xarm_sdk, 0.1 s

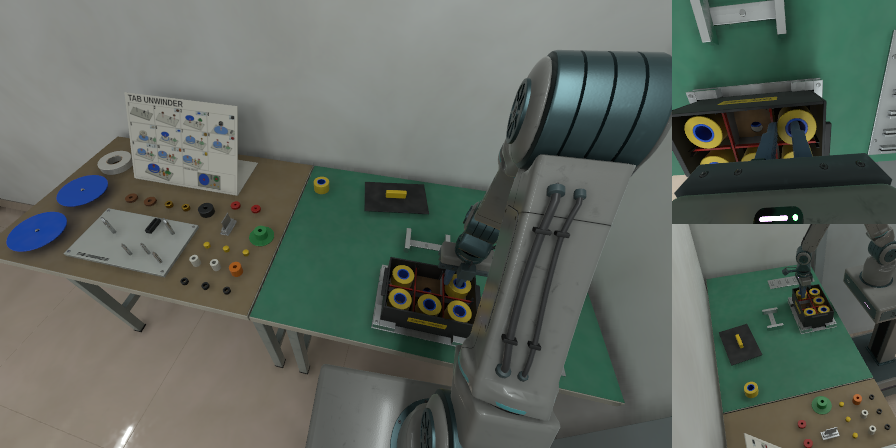R 430 -63 897, 0 0 -100, -6 -100 0, 19. Base. Camera 0 163 1570, 64 11 -76, 17 -99 0
arm.set_servo_cartesian([429.7, -63.4, 897.4, -180.0, 0.1, -3.6])
arm.set_gripper_position(147)
base.move(0.0, 0.0, 0.0)

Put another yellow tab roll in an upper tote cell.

arm.set_servo_cartesian([429.7, -63.3, 890.3, -180.0, 0.0, -3.6])
arm.set_gripper_position(139)
